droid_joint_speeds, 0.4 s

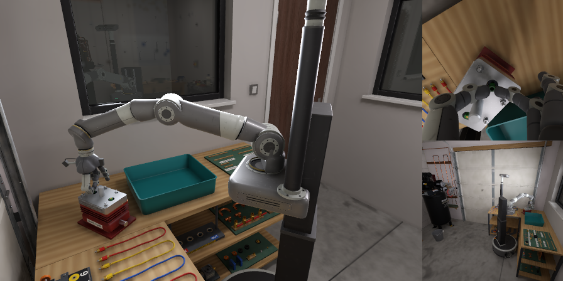R joints -20 66 -7 45 -16 81 53, 777 228 158, 0 0 -100, 48 -88 0, 7, tips 0 -17 158, 30 101 173, 0 13 160, -30 103 173. Torso joints 835. Base. Camera -89 884 753, 37 -86 -35, -92 -40 0

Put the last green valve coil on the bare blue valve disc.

[0.00, 0.03, 0.00, 0.00, 0.01, -0.04, 0.02, 1.00, 0.000, 0.000, 0.000, 0.000, 0.000, 0.000, 0.000, 0.003, 0.000, 0.000, 0.000, 0.000, 0.000, 0.000, 0.000, 0.000]
